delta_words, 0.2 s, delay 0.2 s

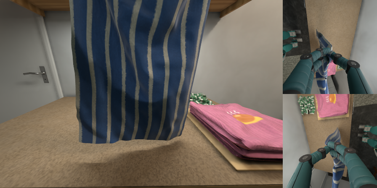R 144 -247 248, 1 95 31, 0 31 -95, 0, tips 0 -6 144, 12 2 147, -12 7 144. L -134 -250 246, 0 95 31, 1 -31 95, 0, tips 0 7 145, 12 -7 146, -12 -6 146. Base. Head 0 17. Camera 1092, 0 30 95, 100 0 0

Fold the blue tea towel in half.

R right 8 down 1 near 20 tipnear 2t500511494i500486493m500497499 L left 7 down 2 near 20 tipnear 2t500485492i500510496m500512495 B500500500 E500500
